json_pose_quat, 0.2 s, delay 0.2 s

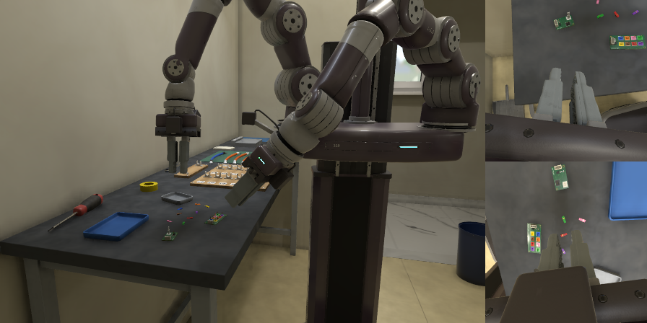R 247 -469 137, 18 1 -98, 3 -100 0, 15. L 358 -316 106, -14 -65 -74, -91 38 -16, 15. Camera 962 -230 304, -97 -12 -20, -12 99 0
{"right": {"position": [0.247, -0.469, 0.137], "rotation": [0.002, -0.996, -0.015, -0.091], "gripper": 0.015}, "left": {"position": [0.358, -0.316, 0.106], "rotation": [0.251, 0.495, -0.791, 0.256], "gripper": 0.015}}

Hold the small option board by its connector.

{"right": {"position": [0.279, -0.471, 0.104], "rotation": [0.000, -0.993, -0.015, -0.116]}, "left": {"position": [0.344, -0.368, 0.083], "rotation": [0.295, 0.585, -0.688, 0.311]}}
